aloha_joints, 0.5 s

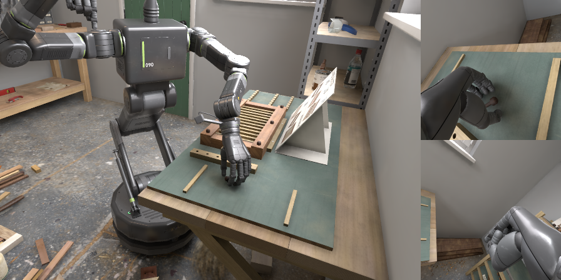R joints 99 68 -37 120 -107 96 -139, 427 -315 1234, 42 1 -91, 91 2 42, 0, tips 21 44 80, 17 48 125, 6 43 74, -10 40 66, -22 39 59. L joints 84 4 -92 48 60 -49 49, 677 -18 806, -1 -9 -100, -99 15 0, 39, tips 15 -19 124, 21 -72 125, 4 -75 124, -13 -72 122, -27 -74 109. Torso joints 239. Base. Camera 1263 -479 1333, -74 49 -47, 53 85 5
[1.465, 0.066, -1.614, 0.839, 1.054, -0.862, 0.850, 0.41, 0.015, -0.019, 0.124, 0.021, -0.072, 0.125, 0.004, -0.075, 0.124, -0.013, -0.072, 0.122, -0.027, -0.074, 0.109, 1.735, 1.183, -0.648, 2.092, -1.862, 1.679, -2.419, 0.00, 0.021, 0.044, 0.080, 0.017, 0.048, 0.125, 0.006, 0.043, 0.074, -0.010, 0.040, 0.066, -0.022, 0.039, 0.059, 0.239, 0.000, 0.000, 0.000]

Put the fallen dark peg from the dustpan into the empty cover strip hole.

[1.464, 0.064, -1.613, 0.834, 1.057, -0.860, 0.845, 0.30, 0.015, -0.025, 0.124, 0.021, -0.070, 0.125, 0.004, -0.073, 0.125, -0.013, -0.072, 0.122, -0.027, -0.073, 0.109, 1.735, 1.183, -0.649, 2.091, -1.863, 1.680, -2.420, 0.00, 0.021, 0.044, 0.080, 0.017, 0.048, 0.125, 0.006, 0.043, 0.074, -0.010, 0.040, 0.066, -0.022, 0.039, 0.059, 0.239, 0.000, 0.000, 0.000]
